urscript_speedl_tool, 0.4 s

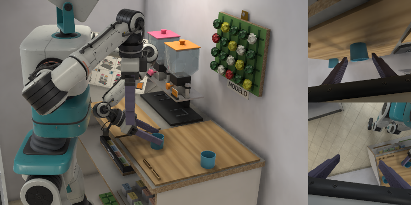R -57 528 1141, 0 100 0, -3 0 100, 128. L 29 852 1586, 86 50 12, -14 1 99, 79. Base. Camera 908, 1 40 92, 100 -2 0

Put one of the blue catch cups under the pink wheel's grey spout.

speedl(in_tool([0.000, 0.000, 0.000, 0.00, 0.00, 0.00]), a=5) # right
rq_move(0) # right
speedl(in_tool([0.031, 0.001, 0.018, 0.01, 0.00, 0.01]), a=5) # left
rq_move(97) # left
set_base([0.000, 0.000, 0.000])
